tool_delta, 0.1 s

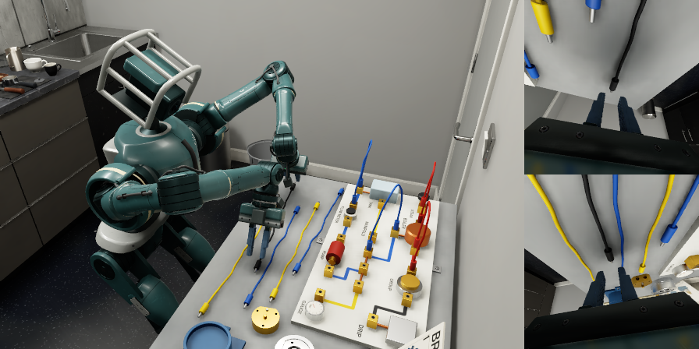R -28 791 852, -17 82 -54, 95 0 -30, 24. L 88 794 1212, 16 85 50, -95 0 30, 24. Base. Camera 844, -1 54 84, 100 2 0

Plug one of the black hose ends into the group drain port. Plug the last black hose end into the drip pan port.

R507501504500500500497 L504500507500499500500
